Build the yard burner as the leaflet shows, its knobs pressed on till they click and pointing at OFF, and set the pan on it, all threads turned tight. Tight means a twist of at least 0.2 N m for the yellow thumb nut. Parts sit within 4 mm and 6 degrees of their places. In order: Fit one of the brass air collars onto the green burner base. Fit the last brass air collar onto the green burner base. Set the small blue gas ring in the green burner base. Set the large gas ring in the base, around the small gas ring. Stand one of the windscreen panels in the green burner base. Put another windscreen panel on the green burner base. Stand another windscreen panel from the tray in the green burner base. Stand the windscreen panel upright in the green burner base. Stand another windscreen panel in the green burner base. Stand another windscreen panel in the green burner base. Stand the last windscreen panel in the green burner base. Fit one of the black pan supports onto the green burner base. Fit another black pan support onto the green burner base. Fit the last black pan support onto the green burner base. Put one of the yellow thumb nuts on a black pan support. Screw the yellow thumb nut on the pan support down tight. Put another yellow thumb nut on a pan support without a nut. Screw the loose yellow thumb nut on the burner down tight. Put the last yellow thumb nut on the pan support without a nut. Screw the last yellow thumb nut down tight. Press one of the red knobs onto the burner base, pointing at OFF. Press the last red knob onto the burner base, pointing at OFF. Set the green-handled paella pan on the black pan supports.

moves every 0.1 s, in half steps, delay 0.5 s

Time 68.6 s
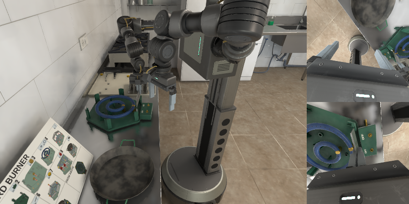C532 R475658525500600500600500492003e454561574 L507602411500600500438500578110e553517373

R502510501
R500510500
R500510500
R500512500
R500512500
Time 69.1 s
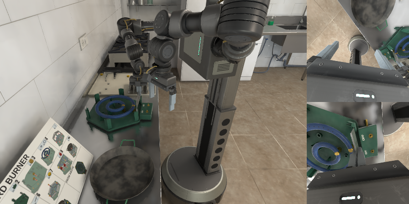C532 R475661525500600500600500492003e454563574 L507602411500600500438500578110e553517373

R500508500
hold
hold
hold
R502516501
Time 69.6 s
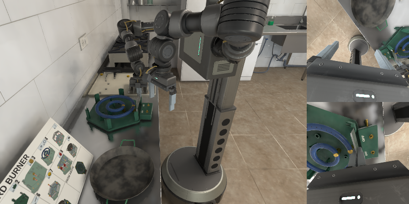C532 R475663525500600500600500492003e454566574 L507602411500600500438500578110e553517373

R502532501
R502546501
R500550500
R500550500
R500546500
R502534501
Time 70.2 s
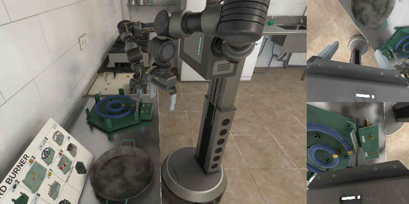C532 R475666525500600500600500492003e454567574 L507602411500600500438500578110e553517373

R502524501
R500512500
R501504498e500498497
hold
hold
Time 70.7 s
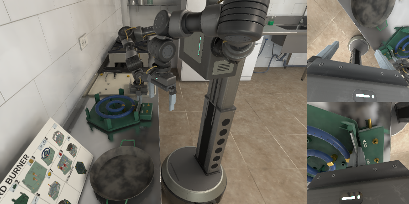C532 R475678525500600500600500492003e456577573 L507602411500600500438500578110e553517373

hold
R500500500500500500516
hold
hold
hold
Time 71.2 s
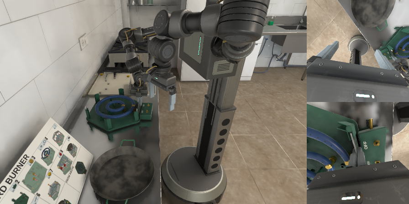C532 R475680525500600500600500492003e456579573 L507602411500600500438500578110e553517373

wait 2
R502486501
R502466501
R498442506500500500504
R493426515
R483432542500498500500
